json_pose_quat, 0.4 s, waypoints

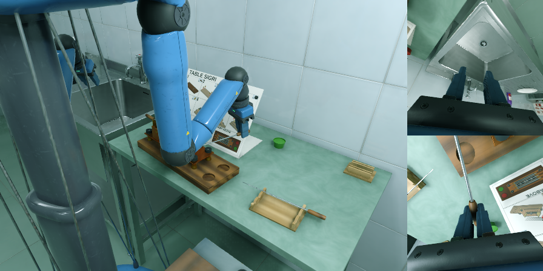R 403 -346 160, 13 -13 -98, 66 75 -1, 12. L 418 316 275, 56 13 -82, -21 98 0, 36. Base. Camera -522 -521 704, 81 29 -51, 34 -94 0
{"right": {"position": [0.403, -0.346, 0.160], "rotation": [0.086, 0.352, 0.931, -0.040], "gripper": 0.012}, "left": {"position": [0.418, 0.316, 0.275], "rotation": [0.301, -0.102, 0.948, 0.034], "gripper": 0.036}, "base": [0.000, 0.000, 0.000]}

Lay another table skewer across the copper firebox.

{"right": {"position": [0.418, -0.245, 0.168], "rotation": [0.090, 0.127, 0.988, -0.015], "gripper": 0.000}}
